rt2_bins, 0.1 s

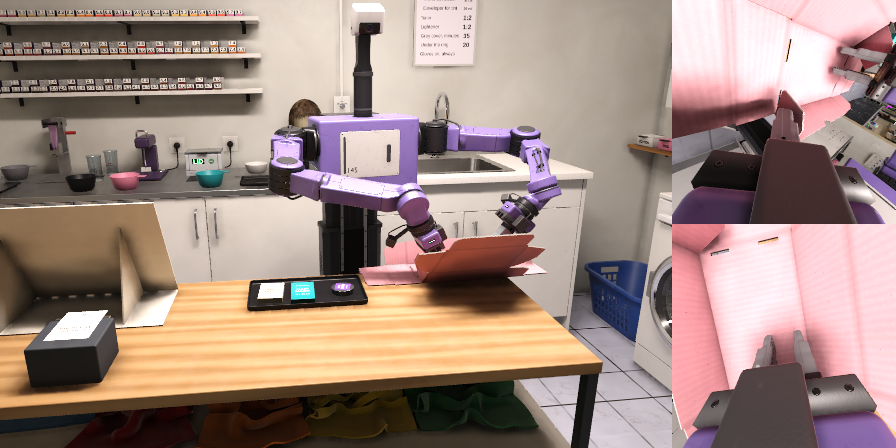R 536 61 879, 5 42 -90, 99 -10 1, 28. L 477 239 909, -10 -66 -74, -6 -74 67, 0. Base. Camera 1702 -527 1384, -93 24 -28, 26 97 -1

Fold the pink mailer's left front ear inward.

0 128 128 128 128 128 128 179 124 118 127 128 128 128 255 128 128 128
